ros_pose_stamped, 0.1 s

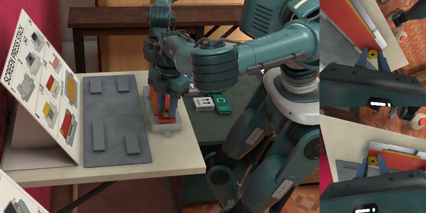R 375 -94 65, 0 0 -100, -45 89 0, 28. L 370 82 65, 1 0 -100, -67 74 0, 29. Base. Camera 529 1063 759, -12 -82 -57, -99 12 3
right_pose: {position: {x: 0.3752, y: -0.0939, z: 0.0651}, orientation: {x: 0.232, y: -0.973, z: 0.001, w: 0.001}}
right_gripper: {position: 0.0285}
left_pose: {position: {x: 0.3701, y: 0.0824, z: 0.0649}, orientation: {x: -0.359, y: 0.933, z: 0.000, w: 0.004}}
left_gripper: {position: 0.0286}
base: {forward: 0.0000, left: 0.0000, turn_left: 0.000}

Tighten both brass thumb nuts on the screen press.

right_pose: {position: {x: 0.3771, y: -0.0929, z: 0.0641}, orientation: {x: -0.011, y: -1.000, z: 0.001, w: -0.003}}
right_gripper: {position: 0.0184}
left_pose: {position: {x: 0.3704, y: 0.0826, z: 0.0652}, orientation: {x: -0.122, y: 0.993, z: 0.001, w: -0.001}}
left_gripper: {position: 0.0184}
base: {forward: -0.0002, left: 0.0000, turn_left: 0.000}
